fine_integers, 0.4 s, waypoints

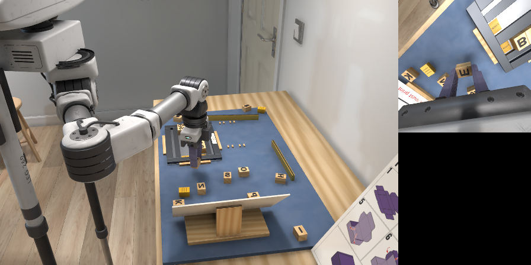R 565 23 74, 0 0 -100, 14 99 0, 29. Base. Camera 744 -839 677, -16 85 -50, 98 18 -3
56483,2265,7440,-2158,-31332,58,2895,0,0,0

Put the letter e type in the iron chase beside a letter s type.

52331,12016,7949,-10212,-29704,55,2302,-9,-6,0
